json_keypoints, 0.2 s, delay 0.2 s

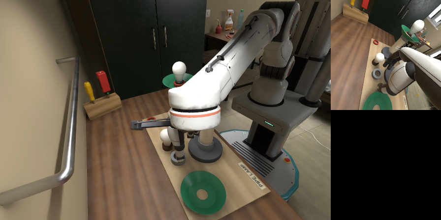R 667 46 130, 0 -1 -100, -56 -83 0, 68, tips 21 22 176, 33 111 178, 9 111 178, -14 57 94, -30 55 84. Base. Camera 889 346 555, -42 -69 -59, -83 56 -6
{"arm": {"points": [666.9, 46.3, 250.0, 691.6, 82.1, 129.8, 642.5, 9.0, 130.2], "thumb": [21.3, 21.6, 176.4], "index": [33.4, 110.9, 178.2], "middle": [8.9, 111.0, 177.7], "ring": [-13.8, 56.9, 94.0], "little": [-30.0, 55.3, 84.5]}, "base": [0.0, 0.0, 0.000]}

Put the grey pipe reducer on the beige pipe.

{"arm": {"points": [649.0, 23.4, 207.0, 684.9, 48.3, 87.0, 612.5, -1.1, 87.1], "thumb": [21.4, 22.1, 176.4], "index": [33.4, 111.0, 178.2], "middle": [8.9, 110.7, 178.4], "ring": [-13.9, 56.9, 94.1], "little": [-29.9, 55.3, 84.0]}, "base": [0.0, 0.1, 0.000]}
